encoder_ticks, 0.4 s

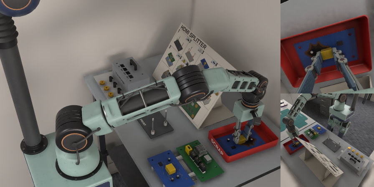R joints 17 68 31 58 -32 62 -74, 683 -34 884, 0 1 -100, -100 8 0, 31. Torso joints 421. Base. Camera -137 -770 1970, 34 69 -64, 89 -45 0
2246,2821,2400,2706,1679,2750,1211,31,421,0,0,2048

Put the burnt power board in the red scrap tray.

2246,2825,2400,2705,1678,2748,1205,43,420,0,0,2048
